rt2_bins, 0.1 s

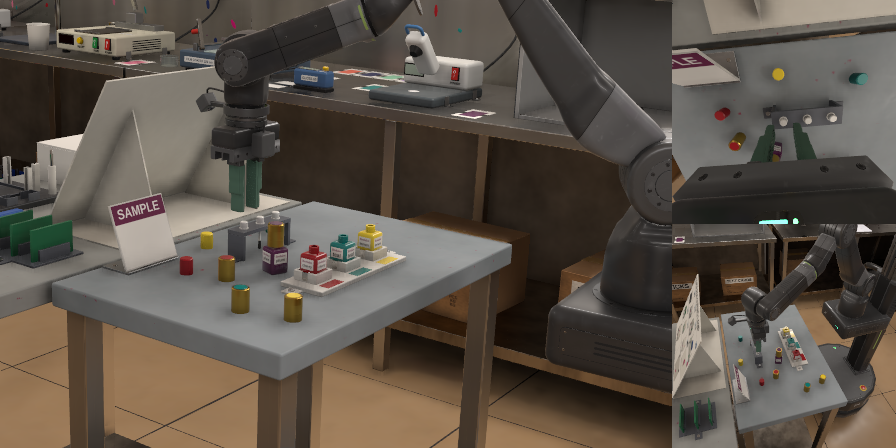R 648 193 890, -1 0 -100, -6 -100 0, 26. Base. Camera -338 1556 1330, 50 -82 -27, -85 -52 4

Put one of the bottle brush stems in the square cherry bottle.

0 129 128 124 128 127 128 196 128 128 128
